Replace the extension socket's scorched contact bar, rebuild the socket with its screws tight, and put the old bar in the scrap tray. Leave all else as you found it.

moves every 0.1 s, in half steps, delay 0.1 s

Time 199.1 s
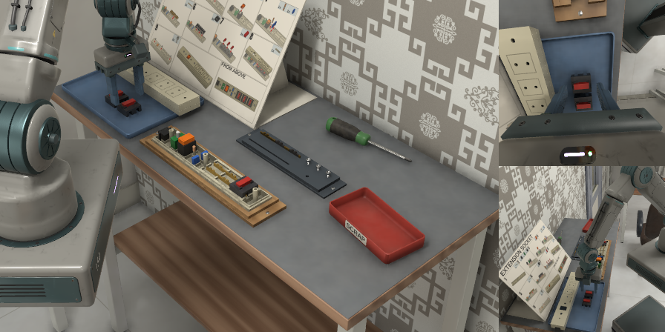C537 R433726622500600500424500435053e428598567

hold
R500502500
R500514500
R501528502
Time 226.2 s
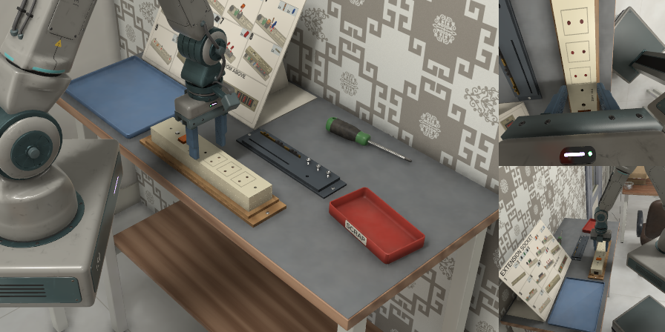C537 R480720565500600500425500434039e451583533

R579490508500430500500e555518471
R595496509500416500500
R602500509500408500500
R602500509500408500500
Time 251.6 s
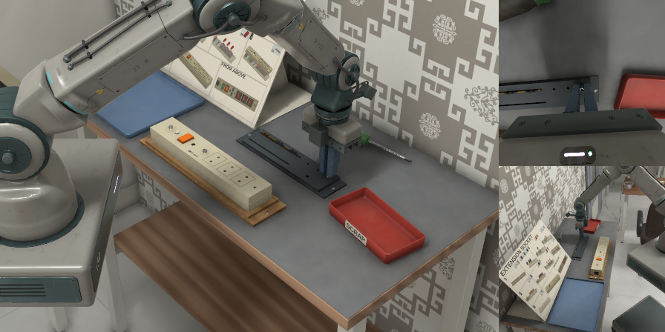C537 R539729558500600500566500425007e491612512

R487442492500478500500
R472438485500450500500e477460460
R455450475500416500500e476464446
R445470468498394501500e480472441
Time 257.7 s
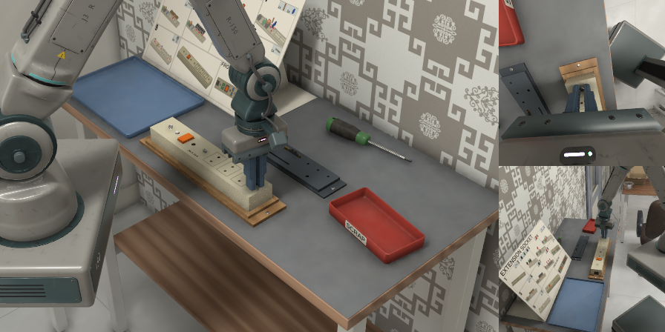C537 R503722538500600499406499467007e463586522

R497500507502552499500
hold
hold
R500500500500500500500
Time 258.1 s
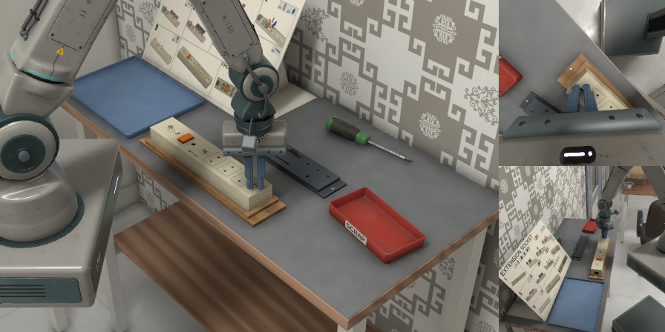C537 R503722538500600499400500500007e462586524

hold
hold
hold
R500500500500500500500
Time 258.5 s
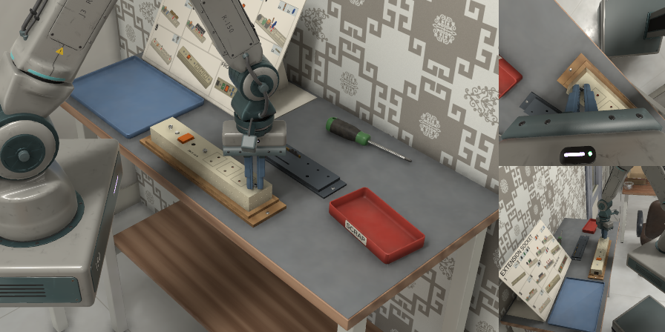C537 R503722538500600499400500501007e462586524

hold
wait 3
R500500500500500500510
R500500500500500500508
hold
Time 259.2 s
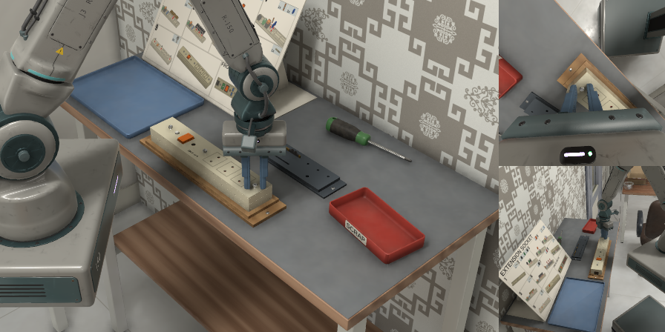C537 R503722538500600499400500501017e462586524

hold
R498494501
R498484504501498502500
R498480504
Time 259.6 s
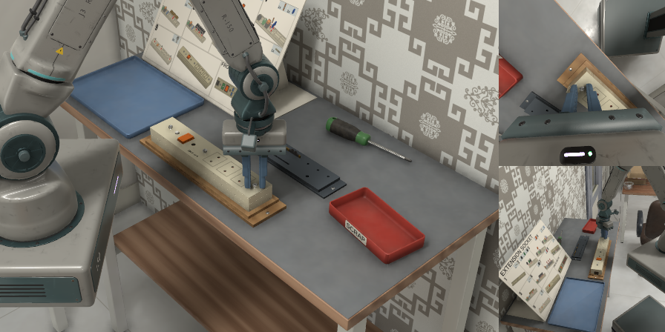C537 R503721538500600499400500501015e462586524

hold
hold
hold
R507494510502482499534
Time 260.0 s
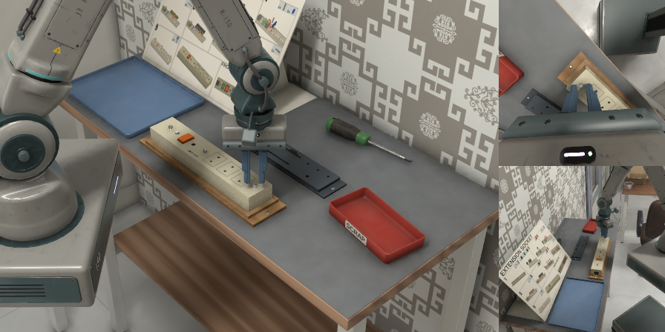C537 R503719539500600499400500500015e460585523

R515488521502458499500
R524488534500432500500
R531492544500412500500
R537496549500402500500
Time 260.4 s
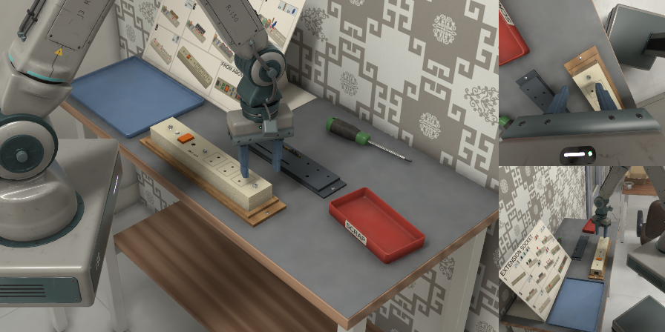C537 R507717544500600500406500465049e461585522

R539498551500400500500
R537500552500400500500
R537500552500398500500e542528490
R537500552500398500500
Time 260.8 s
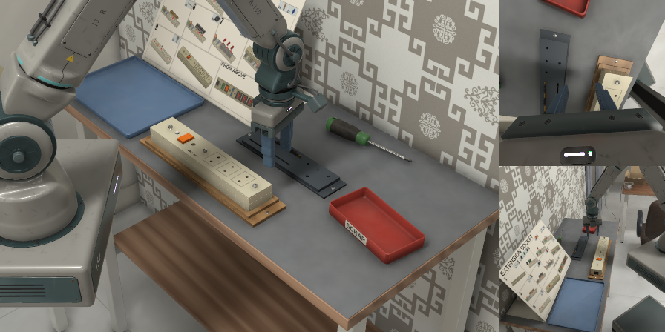C537 R516717556500600500462500408049e470591520

R537498552500400500500
R537500552500400500500
R537500552502400499500
R536500551500398500500
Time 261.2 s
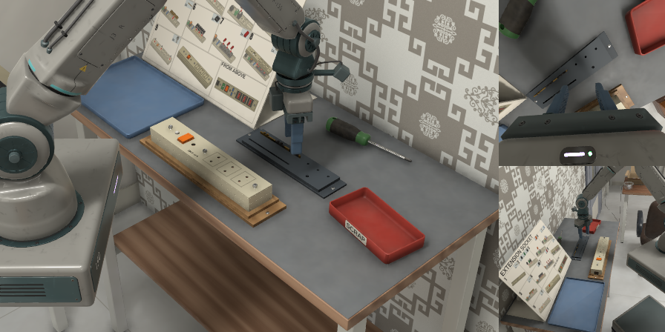C537 R523717566500600499525499403049e477596520

R536498551500398500500
R537498552500398500500
R537500552501400502500e543556499
R537500552500400500500e541558503
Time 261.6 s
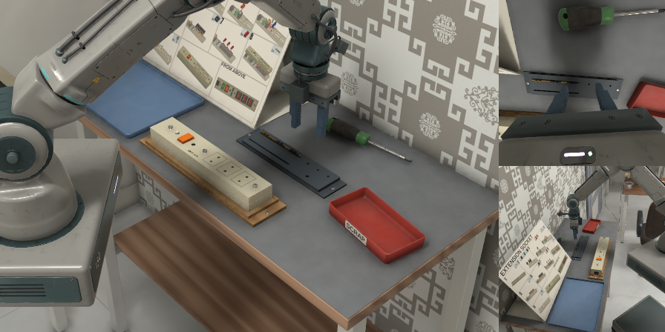C537 R531717576500600500583500445049e485606519

R537500552500398500500
R537500552500398500500
R537500552500398500500
R536500551502398499500
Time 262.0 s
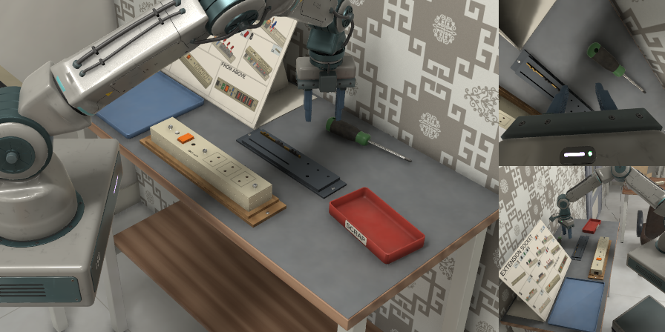C537 R540717589500600499597501524049e494621523

R536502551502402499500
R530506542500416500500
R523508535500432500500
R514508520502460499500
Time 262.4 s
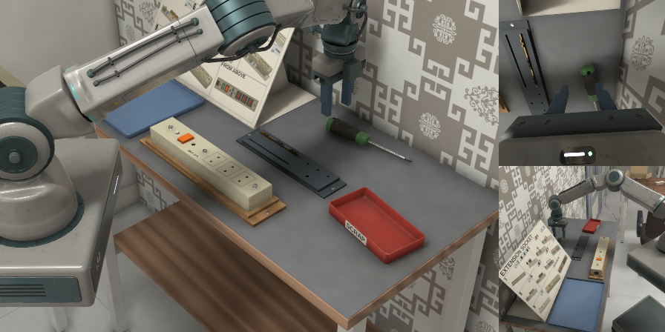C537 R546718598500600499566501575049e497633529

R505508507
hold
hold
hold
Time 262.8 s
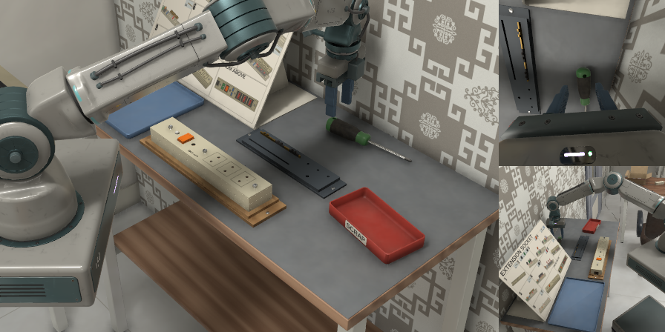C537 R547719599500600500561500579049e497634530

R503514500
R503530500500502500500
R504546502
R504552502500502500500
R502550503500502500500e507536507
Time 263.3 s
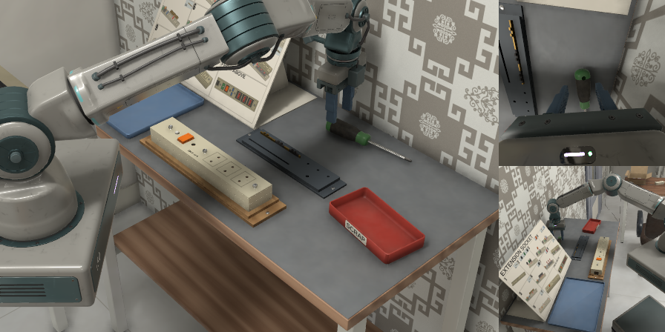C537 R547726599500600500562500579049e498639532

R502538503500502500500
R501526502
R500516500
R500508500
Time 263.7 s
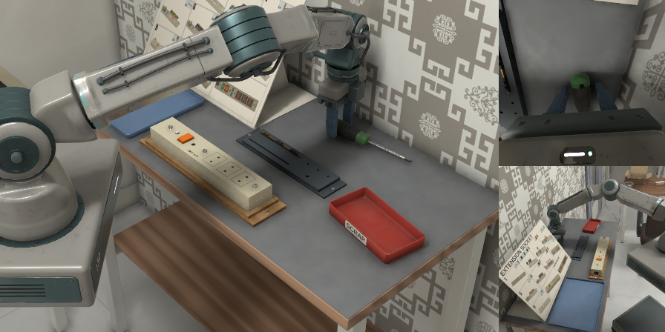C537 R548733599500600500562500578049e499643532

hold
hold
hold
R499500498500500500460
R499500498500500500460
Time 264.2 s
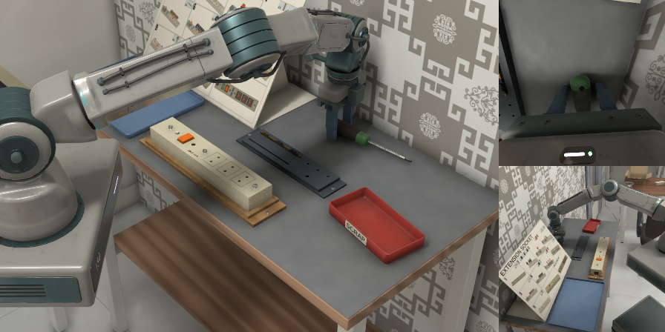C537 R548734599500600500562500578049e499644532

R500500500500500500465
hold
R500488500500502500500
R500470500
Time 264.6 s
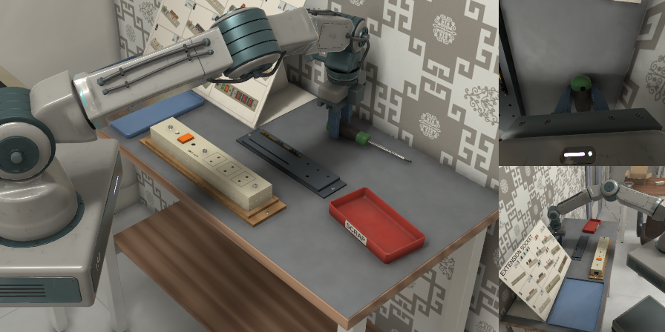C537 R548734599500600500563500578032e499644532

R502452496502510503500
R504444492507524507500
R510444490513538511500
R515450487516550516500
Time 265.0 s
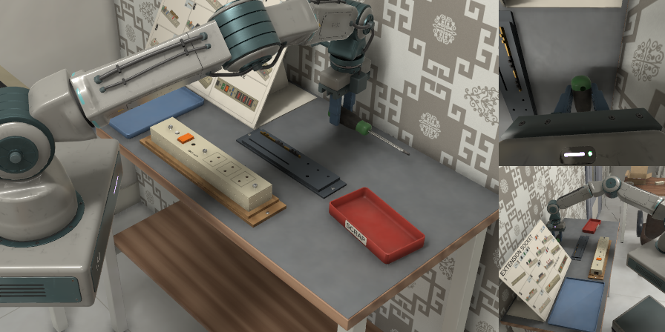C537 R548725598497600504571499570032e499639530

R517458486519558516500
R518464487521560512500
R518466487523560508500e508474438
R520466486525560507500
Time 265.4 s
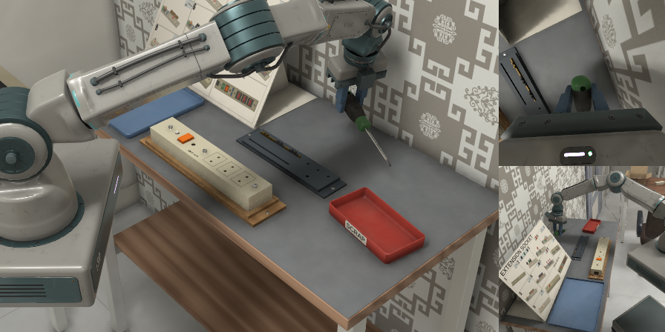C537 R552715595493597523595500530032e500633518

R522466487526560506500
R524468485526560501500
R525466487524562500500
R526466484525560497500
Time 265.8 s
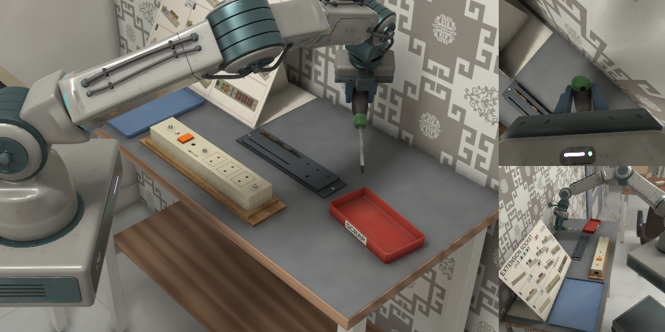C537 R558708592506591541599500485032e498625506

R526466484524560493500
R529466482523560491500
R528466485522560489500
R529472482520560486500
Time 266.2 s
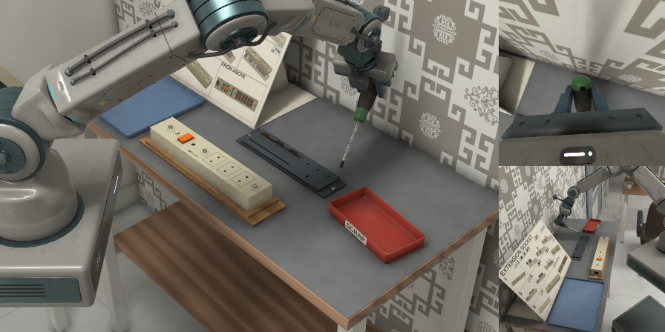C537 R563701589531582548583500445032e491611504

R523486484515550487500
R516506488510534490500
R510526493505518494500
R505534497
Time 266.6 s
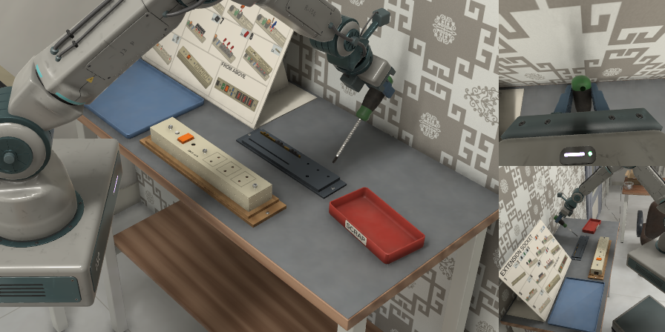C537 R567701586549575544567500426032e484603514

R500524500500502500500
R500512500
hold
hold
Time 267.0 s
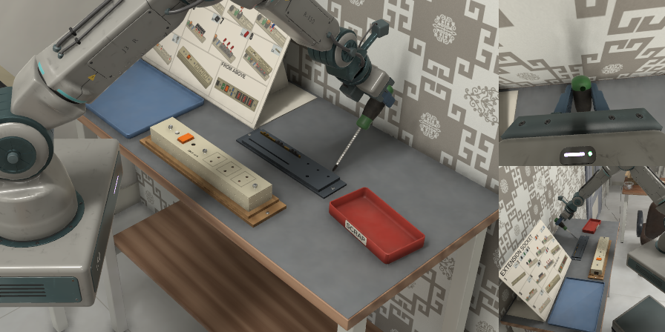C537 R567705586550575544565500424032e484604518

hold
R494498495500500500507
R487498489498498501500
R484490484493498507500
R482482481488500514500
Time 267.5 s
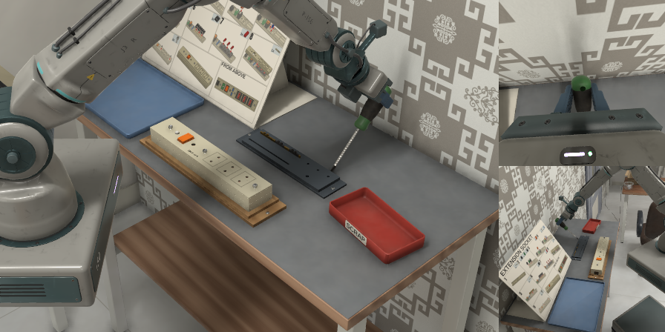C537 R565705585549575543566500425032e484604518

R478478479484500516507
R475478479483500517500
R475480479484500519500
R477482477486500518500
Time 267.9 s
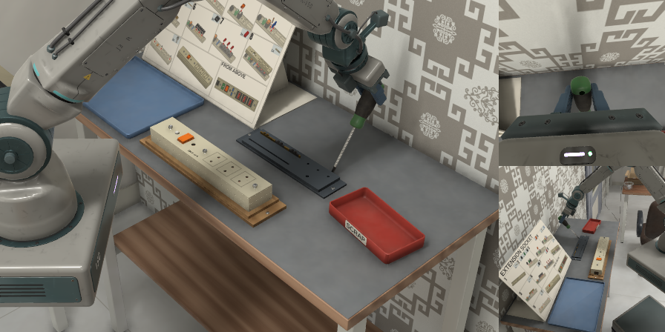C537 R561701581540585535566500425032e482600514

R475484476484500516500
R473484475484500516500
R469488478486500518500
R471488476486500518500
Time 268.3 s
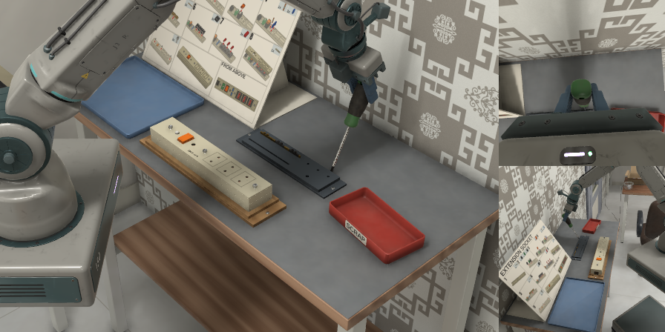C537 R556697576530592525566500425032e480598513

R472490474486500518500
R472492474486500518500
R472494474486500518500
R472496474483500517500
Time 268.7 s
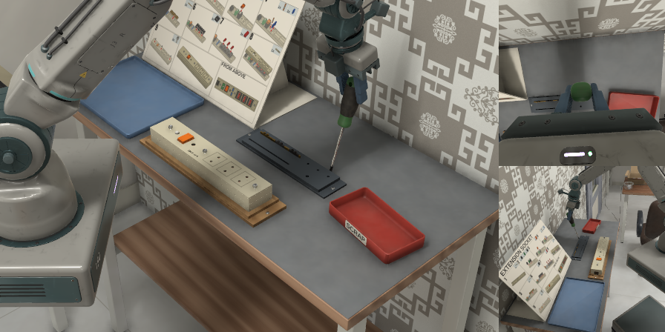C537 R550695571518597516566500425032e478597512

R472498474483500517500
R472498474483500517500
R470500472486500518500
R473502475484500516500
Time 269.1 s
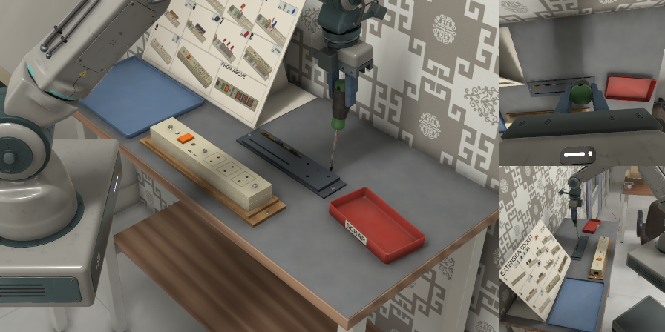C537 R544693566506600505566500425032e478596513

R483504483
R494504495496500505500
R500502497
hold
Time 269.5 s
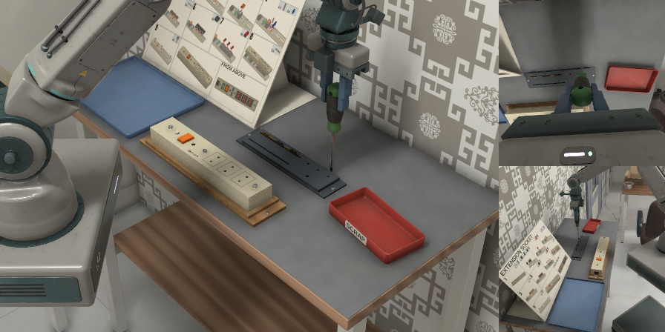C537 R541694563500600500566500425031e478596513

R500498500500500500490
hold
hold
hold
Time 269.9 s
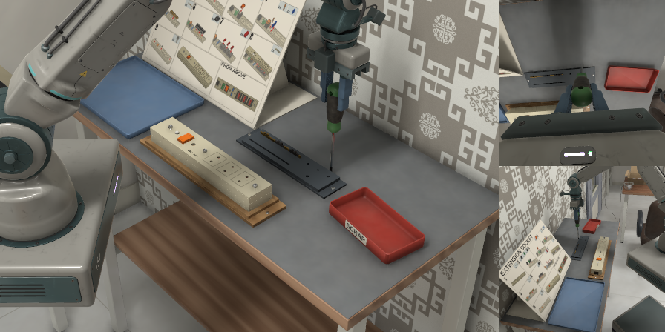C537 R541694563500600500566500425030e478597513

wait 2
R500490500
R500480500
R499470498
R499462498
R497442500500498500500
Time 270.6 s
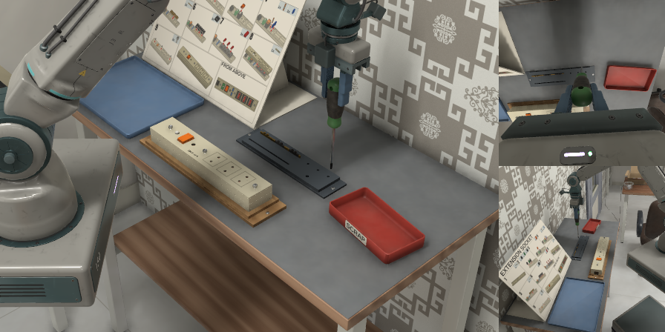C537 R541690563500600500566500425030e477595513

R492424503500492500500
R464422511500466500500
R432438519500436500500
R405466525500412500500e454462476
